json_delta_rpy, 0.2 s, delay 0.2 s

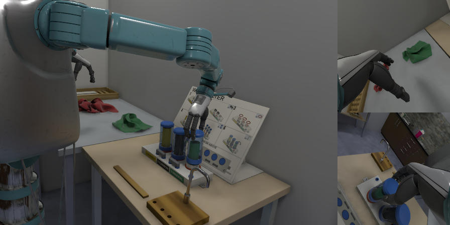R 422 -401 160, 1 2 -100, -100 2 -1, 46, tips 16 14 124, 22 76 125, 4 74 125. L 459 237 247, 0 0 -100, -100 0 0, 96, tips 15 12 123, 21 -106 124, 4 -106 125. Base. Camera -364 -775 480, 81 51 -28, 55 -83 7

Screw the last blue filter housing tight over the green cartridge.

{"right": {"position": {"x": -0.9, "y": 0.3, "z": -3.7}, "rotation": {"roll": 0.2, "pitch": 0.0, "yaw": 0.0}, "grip": 0.33}}
